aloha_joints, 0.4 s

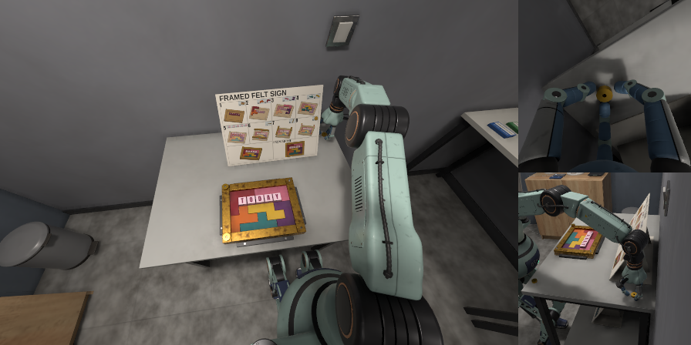R joints 19 59 44 3 67 -139, 626 -219 17, 1 0 -100, -49 87 -1, 33, tips 0 -24 147, 22 12 147, -21 12 147. Torso joints 203. Base. Camera 45 200 656, 52 -7 -85, -14 -99 0
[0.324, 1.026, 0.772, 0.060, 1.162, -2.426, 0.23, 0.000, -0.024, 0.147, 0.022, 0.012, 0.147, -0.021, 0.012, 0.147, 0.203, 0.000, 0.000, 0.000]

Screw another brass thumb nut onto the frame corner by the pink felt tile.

[0.324, 1.026, 0.772, 0.060, 1.162, -2.426, 0.05, 0.000, -0.015, 0.144, 0.012, 0.008, 0.144, -0.012, 0.007, 0.144, 0.203, 0.000, 0.000, 0.000]
